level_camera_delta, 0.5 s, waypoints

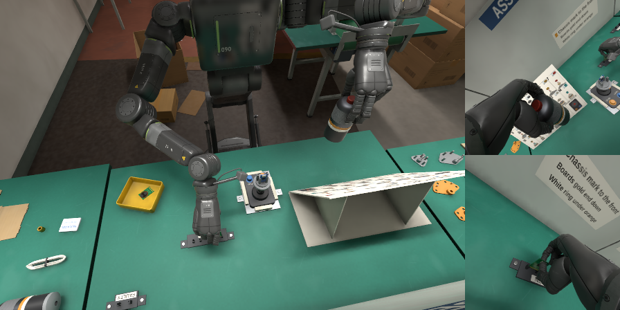R -68 689 205, 1 99 -16, 4 -16 -99, 0, tips 17 40 105, 19 53 107, 6 43 69, -10 40 61, -21 40 55. L 280 390 422, -1 100 0, 0 0 100, 50, tips 14 -13 124, 24 -78 125, 6 -77 125, -10 -43 56, -22 -42 51. Base. Camera 734, -2 81 59, 100 2 0

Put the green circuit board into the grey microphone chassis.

R500477500t505527478i507473475m500500495r500501495l500500497 L500499500500500500485t503467493i498517497m499516496r500501500l500500500 B500500500
